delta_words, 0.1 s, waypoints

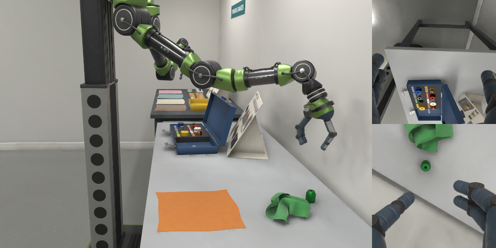R 428 322 1053, -5 100 5, -71 -7 70, 53, tips 0 -35 145, 12 34 147, -12 34 146. L 39 238 2312, 0 98 -20, 100 0 -1, 126, tips 0 75 145, 12 -74 147, -12 -74 147. Base. Camera 1351, 0 24 97, 100 -1 0

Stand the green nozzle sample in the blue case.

R right 9 up 2 near 11 cw 1 open 1t500500500i500500500m500500500 L right 0 tipaway 0 B500500500
